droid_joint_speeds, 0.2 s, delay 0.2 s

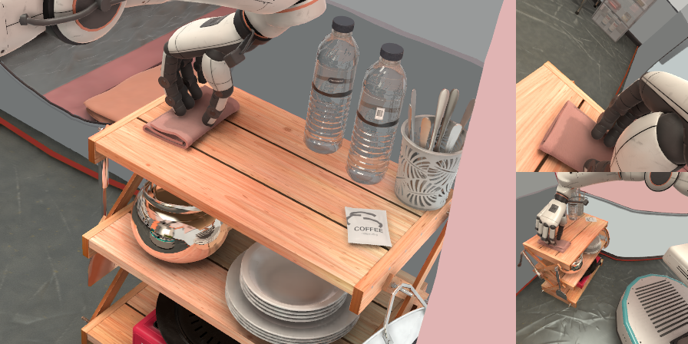R joints -42 79 34 -113 -87 91, 509 592 528, 2 9 -100, -76 65 5, 29, tips 21 41 177, 30 91 178, 6 92 177, -18 93 173, -39 96 155. Torso joints 295. Camera 361 -549 1273, 18 78 -60, 98 -15 10

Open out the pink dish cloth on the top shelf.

[-0.01, -0.07, 0.13, -0.01, 0.06, -0.06, 0.78, 0.000, 0.000, 0.000, -0.001, 0.006, 0.004, 0.000, 0.000, 0.000, 0.000, 0.000, 0.000, 0.000, 0.000, 0.000, 0.000]
